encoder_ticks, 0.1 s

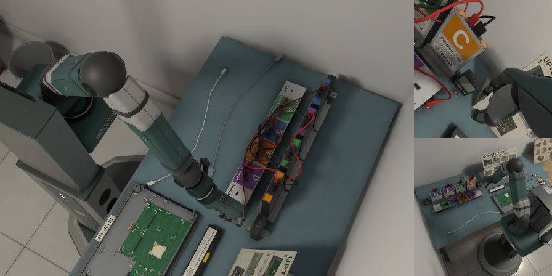R joints 98 39 116 -17 -14, -12 -551 98, -16 -8 -98, 6 -100 7, 12, tips 15 27 124, 15 66 125, 6 43 74. Torso joints 681. Base. Camera -350 -760 1431, 36 27 -89, 47 -88 -7
3164,2495,3366,1854,1883,12,15,27,124,15,66,125,6,43,74,681,0,0,2048

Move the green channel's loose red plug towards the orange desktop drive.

3145,2518,3351,1846,1893,12,15,28,125,15,66,125,6,43,74,681,0,0,2048
